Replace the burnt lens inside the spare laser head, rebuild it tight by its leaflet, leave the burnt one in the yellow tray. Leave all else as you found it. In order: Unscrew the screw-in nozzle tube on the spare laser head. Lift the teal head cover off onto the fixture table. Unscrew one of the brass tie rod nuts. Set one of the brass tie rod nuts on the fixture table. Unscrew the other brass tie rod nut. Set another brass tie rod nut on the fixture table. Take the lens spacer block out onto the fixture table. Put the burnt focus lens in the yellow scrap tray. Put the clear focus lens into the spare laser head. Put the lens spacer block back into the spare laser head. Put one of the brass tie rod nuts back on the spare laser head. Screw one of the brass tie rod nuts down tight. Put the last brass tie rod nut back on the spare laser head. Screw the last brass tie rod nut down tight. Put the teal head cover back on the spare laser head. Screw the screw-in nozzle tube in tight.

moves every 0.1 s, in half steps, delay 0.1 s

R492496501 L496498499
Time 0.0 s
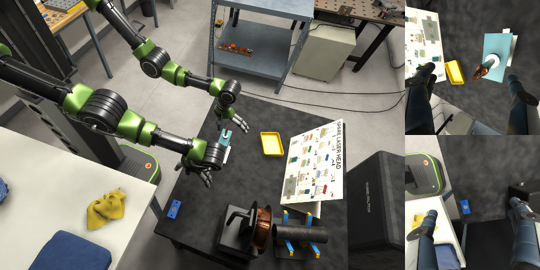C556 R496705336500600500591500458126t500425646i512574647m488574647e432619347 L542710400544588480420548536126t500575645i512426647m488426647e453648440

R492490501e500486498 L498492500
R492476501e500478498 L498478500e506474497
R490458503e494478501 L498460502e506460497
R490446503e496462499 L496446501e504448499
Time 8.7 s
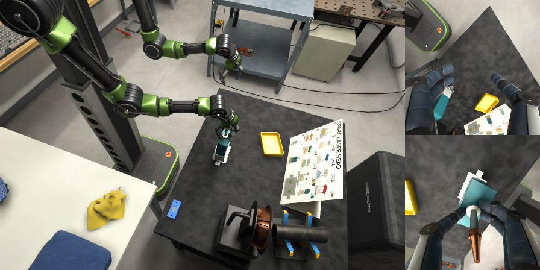C556 R535718395498600500402497480022t500480646i512519646m488519646e433654390 L544701478500600500592500539067t500543645i512458646m488458646e445661489

Rt500519491i500487495m500487495
Rt500526487i500481492m500481492
Rt500527486i500480492m500480492
R496496499500484500500t500528485i500479491m500479491
R494496499500460500500t500529485i500478491m500478491
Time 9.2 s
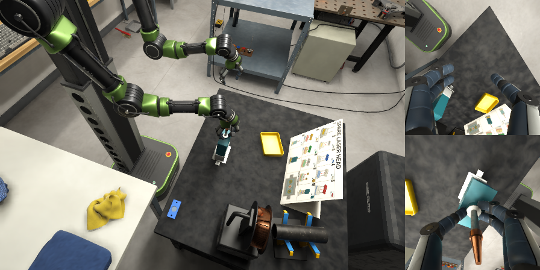C556 R535718395497600500402497480018t500483644i512517645m488517645e433654390 L544701478500600500592500539067t500543645i512458646m488458646e445661489

R494498499500426500500
R494498499500392500500
R494498497500368500500t500528485i500479491m500480491
R494498497502354500500
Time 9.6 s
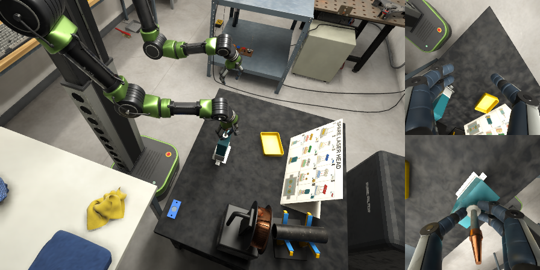C556 R535718396497600497420496440017t500483644i512517645m488516645e437652387 L544701478500600500592500539067t500543645i512458646m488458646e445661489

R496498497502350500500t500527486m500481492
R496498497504348501500
R496498497504348501500
R497498495502348500500
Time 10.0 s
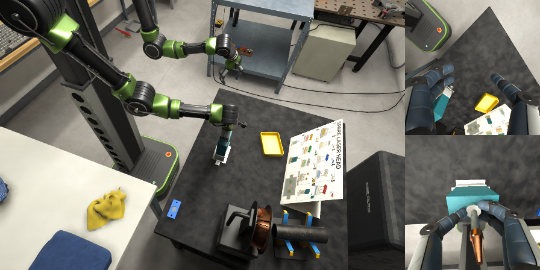C556 R535718396499600495483495402017t500483644i512517645m488516645e447646386 L544701478500600500592500539067t500543645i512458646m488458646e445661489

R497498495500348498500
R497496495499348496500
R496496497497348492500
R496498497495348489500
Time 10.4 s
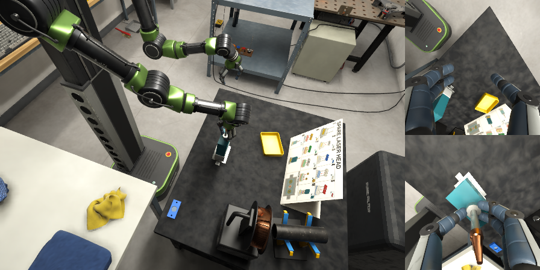C556 R534718395505600497565495425017t500483644i512517645m488516645e462633386 L544701478500600500592500539067t500543645i512458646m488458646e445661489

R498498498493348491500
R500498498490348497500
R502496498490348503500
R502498500491348509500
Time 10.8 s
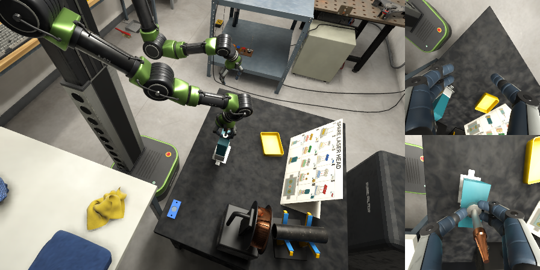C556 R534718395511599501598489513017t500483643i512517646m488517646e465629393 L544701478500600500592500539067t500543645i512458646m488458646e445661489

R504498501490348511500
R502498502493348509500
R502498502495346505500
R500498502498346502500
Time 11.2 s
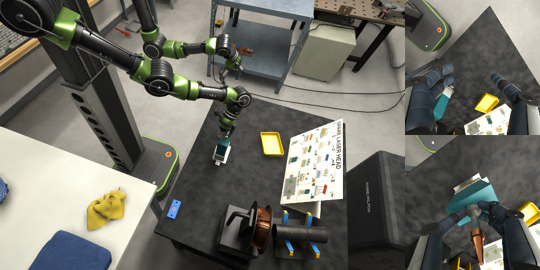C556 R535718395503600504553495585017t500483643i512517645m488516645e459635397 L544701478500600500592500539067t500543645i512458646m488458646e445661489

R500498502498346500500m500480491
R497498504496348499500
R497498504496348497500
R495498503498348498500
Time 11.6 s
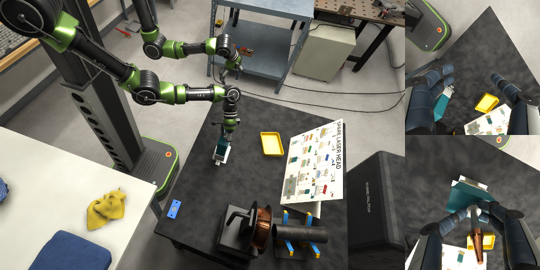C556 R535718395499600505478495597017t500483643i512517645m488516645e448645397 L544701478500600500592500539067t500543645i512458646m488458646e445661489

R495498503500354498500
R495498503501370496500
R496498501499394496500
R496498501501420496500
